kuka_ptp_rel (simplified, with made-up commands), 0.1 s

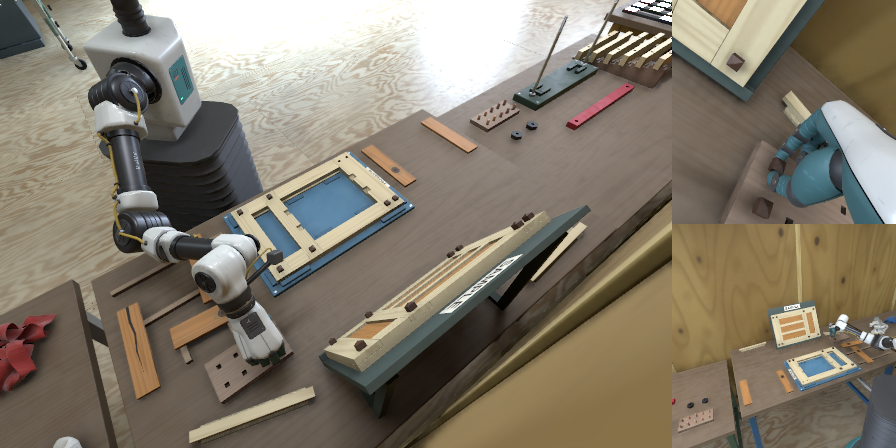R joints 30 51 80 27 -77 36, 510 -624 856, 0 0 -100, 71 -70 -1, 3, tips 15 33 125, 16 58 126, 6 44 74, -10 41 66, -21 39 59. Torso joints 257. Base. Camera 718 -814 1560, -16 60 -79, 98 18 -6

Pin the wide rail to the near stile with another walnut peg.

PTP_REL {A1 0.04, A2 0.11, A3 0.07, A4 0.10, A5 -0.10, A6 -0.01}
GRIP(0.0)
SET_thumb({thumb_x 0.0, thumb_y 3.0, thumb_z -1.2})
SET_index({index_x 0.6, index_y -2.8, index_z -0.8})
SET_little({little_x 0.5, little_y 0.0, little_z -1.0})
